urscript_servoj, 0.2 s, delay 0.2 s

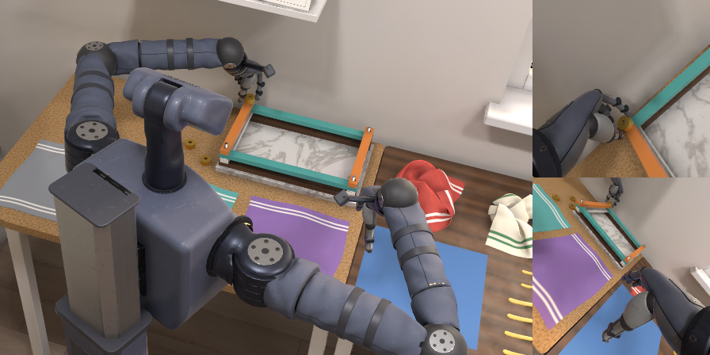R joints 92 83 -78 133 -87 63 -170, 405 -245 932, 0 0 -100, 74 67 0, 96, tips 15 -12 123, 21 106 124, 4 106 125, -13 107 122, -28 104 102. L joints 85 50 -84 95 55 -74 62, 636 271 870, 0 0 -100, -97 -22 0, 5, tips -2 -32 125, 31 -61 126, 7 -44 70, -10 -40 63, -21 -40 57. Torso joints 565. Base. Camera -675 -733 2144, 59 42 -69, 63 -77 8
servoj([1.6032, 1.4469, -1.3664, 2.3217, -1.5111, 1.1034, -2.9661]) # right
rq_move(0) # right
set_thumb([0.015, -0.012, 0.123]) # right
set_index([0.021, 0.106, 0.124]) # right
set_middle([0.004, 0.106, 0.125]) # right
set_ring([-0.013, 0.107, 0.122]) # right
set_little([-0.028, 0.104, 0.102]) # right
servoj([1.4907, 0.8777, -1.4619, 1.6619, 0.9634, -1.2845, 1.0745]) # left
rq_move(240) # left
set_thumb([-0.002, -0.032, 0.125]) # left
set_index([0.031, -0.061, 0.126]) # left
set_middle([0.007, -0.044, 0.070]) # left
set_ring([-0.010, -0.040, 0.063]) # left
set_little([-0.021, -0.040, 0.057]) # left
set_torso([0.565])
set_base([0.000, 0.000, 0.0000])

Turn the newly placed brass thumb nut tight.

servoj([1.4906, 0.8774, -1.4616, 1.6618, 0.9636, -1.2837, 1.0742]) # left
rq_move(212) # left
set_thumb([0.015, -0.026, 0.125]) # left
set_index([0.015, -0.067, 0.126]) # left
set_base([0.000, 0.000, -0.0001])
